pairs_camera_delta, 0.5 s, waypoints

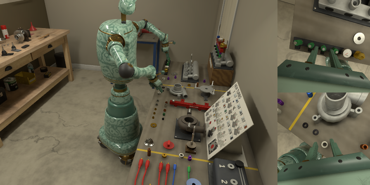R 161 -21 1645, 41 62 67, 54 43 -72, 40. L 291 -345 2097, 25 86 44, -21 50 -84, 37. Base. Camera 851, 0 -86 -50

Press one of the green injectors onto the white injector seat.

R: position x=+0 y=+0 z=+0 | L: position x=+1 y=+39 z=+22 rotation rx=+0.0 ry=+0.0 rz=+0.1 | base forward=+0 left=+0 turn_left=+0.0
